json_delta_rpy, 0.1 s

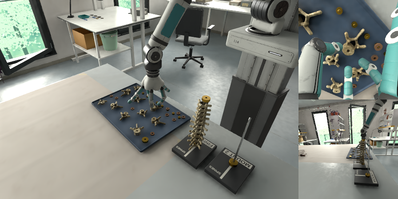R 572 -168 61, 0 0 -100, 14 99 0, 45, tips 0 -31 146, 109 -35 132, 18 25 147, -18 25 147, -109 -35 132. Base. Camera 1010 463 626, -45 -68 -59, -83 56 -2

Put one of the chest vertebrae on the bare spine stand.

{"arm": {"position": {"x": -0.1, "y": 0.1, "z": -9.1}, "rotation": {"roll": 0.3, "pitch": 0.2, "yaw": 0.0}, "grip": 0.21}}
